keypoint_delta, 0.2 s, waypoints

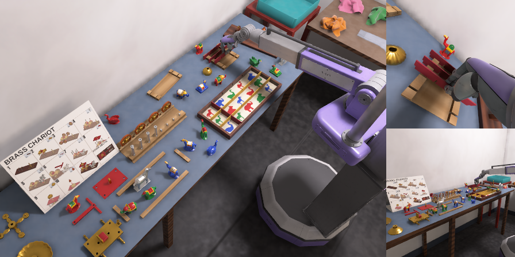R 260 1349 1501, 0 100 0, -77 1 64, 0, tips 15 41 121, 23 54 121, 7 53 123, -8 29 71, -16 30 62. Base. Camera 1405, 4 82 57, 100 -5 0

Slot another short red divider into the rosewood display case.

R500450496499500500500500501t503519491i499492497m498490494r500500498l500500501
